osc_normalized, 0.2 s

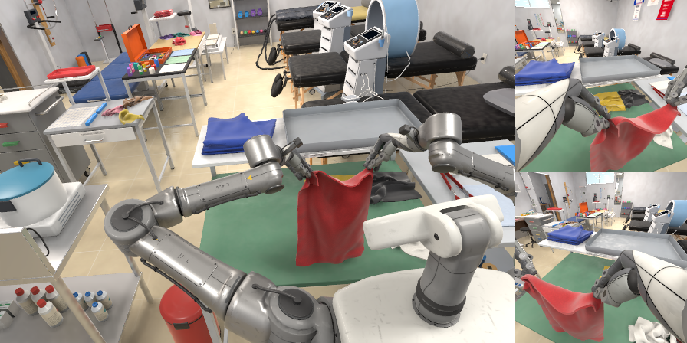R 570 -76 435, 1 57 -82, 100 -1 1, 0, tips 18 47 134, 26 52 135, 9 57 137, -11 51 132. L 571 118 433, 0 -58 -82, -100 1 0, 0, tips 17 -43 135, 27 -55 136, 4 -52 134, -11 -51 132. Base. Camera -247 257 1028, 82 1 -57, -6 -99 -10

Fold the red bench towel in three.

[0.016, -0.007, -0.010, 0.001, 0.012, 0.000, 1.00, 0.000, 0.000, 0.000, 0.000, 0.000, 0.000, 0.000, 0.000, 0.000, 0.000, 0.000, 0.000, 0.015, -0.010, -0.006, 0.000, 0.000, 0.000, 1.00, 0.000, 0.000, 0.000, 0.000, 0.000, 0.000, 0.000, 0.000, 0.000, 0.000, 0.000, 0.000, -0.020, 0.015, 0.000]
